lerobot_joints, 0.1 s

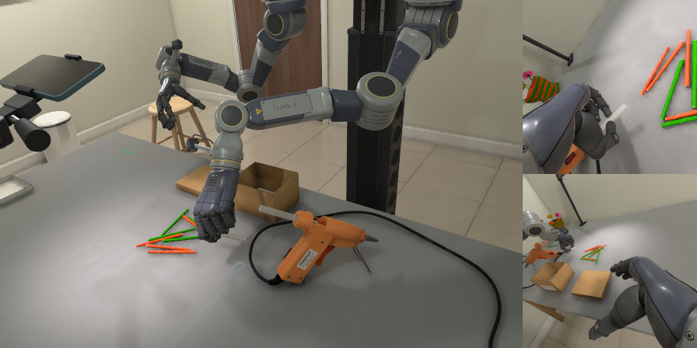R joints 91 42 -52 93 95 -91 5, 409 -343 142, -1 81 -59, 100 1 0, 96, tips 15 -12 123, 21 106 124, 4 107 126, -12 107 122, -28 104 102. L joints -5 73 -68 38 27 -72 48, 695 31 43, -2 21 -98, -100 -10 0, 1, tips 17 -34 107, 19 -55 108, 6 -44 64, -10 -42 57, -22 -41 52. Torso joints 470. Camera 1135 519 551, -66 -56 -50, -60 79 -9
{"right_j1.pos": 91.3, "right_j2.pos": 41.6, "right_j3.pos": -52.5, "right_j4.pos": 92.7, "right_j5.pos": 95.2, "right_j6.pos": -91.4, "right_j7.pos": 5.3, "right_grip.pos": 100, "right_thumb_x.pos": 15.1, "right_thumb_y.pos": -12.3, "right_thumb_z.pos": 122.9, "right_index_x.pos": 20.9, "right_index_y.pos": 105.8, "right_index_z.pos": 124.1, "right_middle_x.pos": 4.2, "right_middle_y.pos": 106.6, "right_middle_z.pos": 125.7, "right_ring_x.pos": -12.4, "right_ring_y.pos": 106.6, "right_ring_z.pos": 121.6, "right_little_x.pos": -27.8, "right_little_y.pos": 104.5, "right_little_z.pos": 102.1, "left_j1.pos": -5.4, "left_j2.pos": 72.6, "left_j3.pos": -67.7, "left_j4.pos": 38.4, "left_j5.pos": 26.7, "left_j6.pos": -72.1, "left_j7.pos": 48.1, "left_grip.pos": 1, "left_thumb_x.pos": 17.1, "left_thumb_y.pos": -34.2, "left_thumb_z.pos": 106.5, "left_index_x.pos": 18.8, "left_index_y.pos": -55.4, "left_index_z.pos": 108.1, "left_middle_x.pos": 6.4, "left_middle_y.pos": -44.4, "left_middle_z.pos": 64.3, "left_ring_x.pos": -10.3, "left_ring_y.pos": -42.1, "left_ring_z.pos": 56.7, "left_little_x.pos": -21.7, "left_little_y.pos": -41.0, "left_little_z.pos": 51.7, "t1.pos": 469.7}

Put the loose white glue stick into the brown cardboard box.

{"right_j1.pos": 91.3, "right_j2.pos": 41.6, "right_j3.pos": -52.5, "right_j4.pos": 92.8, "right_j5.pos": 95.2, "right_j6.pos": -91.4, "right_j7.pos": 5.4, "right_grip.pos": 100, "right_thumb_x.pos": 15.1, "right_thumb_y.pos": -12.8, "right_thumb_z.pos": 123.0, "right_index_x.pos": 20.7, "right_index_y.pos": 106.0, "right_index_z.pos": 124.4, "right_middle_x.pos": 4.3, "right_middle_y.pos": 106.6, "right_middle_z.pos": 125.8, "right_ring_x.pos": -12.5, "right_ring_y.pos": 106.4, "right_ring_z.pos": 122.0, "right_little_x.pos": -28.2, "right_little_y.pos": 104.9, "right_little_z.pos": 101.8, "left_j1.pos": 0.2, "left_j2.pos": 72.5, "left_j3.pos": -69.0, "left_j4.pos": 49.4, "left_j5.pos": 29.4, "left_j6.pos": -74.8, "left_j7.pos": 44.7, "left_grip.pos": 0, "left_thumb_x.pos": 17.7, "left_thumb_y.pos": -37.4, "left_thumb_z.pos": 105.1, "left_index_x.pos": 19.3, "left_index_y.pos": -51.6, "left_index_z.pos": 106.0, "left_middle_x.pos": 6.4, "left_middle_y.pos": -44.6, "left_middle_z.pos": 64.4, "left_ring_x.pos": -10.2, "left_ring_y.pos": -41.9, "left_ring_z.pos": 57.2, "left_little_x.pos": -21.0, "left_little_y.pos": -40.9, "left_little_z.pos": 51.9, "t1.pos": 469.5}
